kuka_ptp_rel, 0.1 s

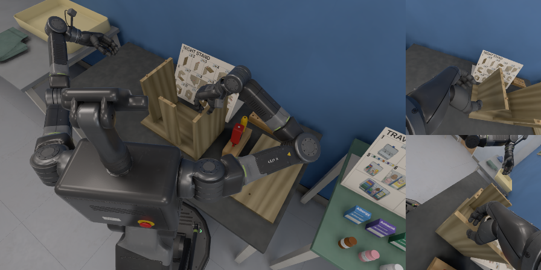R joints 73 63 -46 124 104 -79 -10, 360 -181 348, 1 1 -100, 34 94 1, 17, tips 15 32 124, 24 64 126, 6 63 125, -10 40 66, -21 39 60. L joints 78 27 -10 46 71 -100 20, 618 268 398, -29 -76 -58, -95 17 25, 44, tips 15 -17 124, 21 -77 126, 4 -76 125, -13 -77 122, -28 -79 109. Torso joints 287. Base. Camera -237 -235 1050, 56 6 -83, 11 -99 0

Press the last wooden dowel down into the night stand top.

R: PTP_REL {A1 -0.96, A2 0.30, A3 -0.22, A4 0.32, A5 -0.59, A6 0.77, A7 -0.35}
R: GRIP(16.2)
L: PTP_REL {A1 0.12, A2 -0.07, A3 -0.07, A4 -0.24, A5 -0.06, A6 0.06, A7 -0.09}
SET_base({forward 0.0, left 0.0, turn_left 0.04})
